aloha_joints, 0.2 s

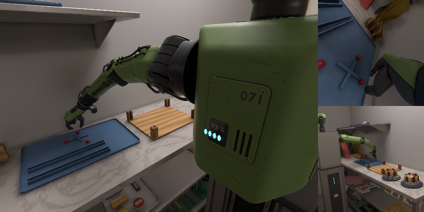R joints -50 80 38 28 74, 198 -823 873, -8 -38 -92, 98 -19 0, 18, tips 15 24 124, 15 70 125, 7 44 74, -10 41 66. Torso joints 719. Base. Camera 326 92 1323, -57 -72 -39, -78 63 -3
[-0.868, 1.395, 0.655, 0.483, 1.291, 0.19, 0.015, 0.024, 0.124, 0.015, 0.070, 0.125, 0.007, 0.044, 0.074, -0.010, 0.041, 0.066, 0.719, 0.000, 0.000, 0.000]

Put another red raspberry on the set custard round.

[-0.880, 1.408, 0.639, 0.510, 1.308, 0.19, 0.015, 0.023, 0.124, 0.015, 0.070, 0.125, 0.006, 0.044, 0.073, -0.010, 0.041, 0.066, 0.691, 0.000, 0.000, 0.000]
